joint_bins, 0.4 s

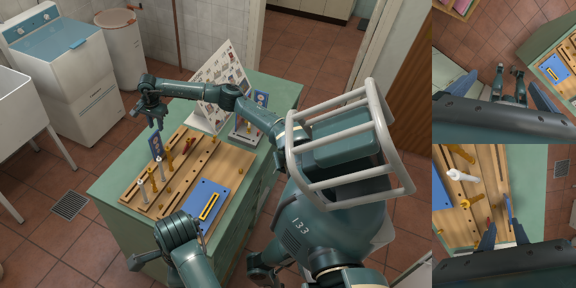R joints 84 56 -72 54 -100 99 114, 532 -516 212, 0 0 -100, 89 -46 0, 34. L joints 132 38 -102 103 -55 97 -116, 391 145 400, 0 0 -100, 0 -100 0, 110. Torso joints 436. Base. Camera 331 391 1108, -3 -66 -75, -100 5 -1

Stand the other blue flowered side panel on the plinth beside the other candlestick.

125 118 127 113 126 122 133 79 128 128 128 128 128 128 128 255 128 128 128 128
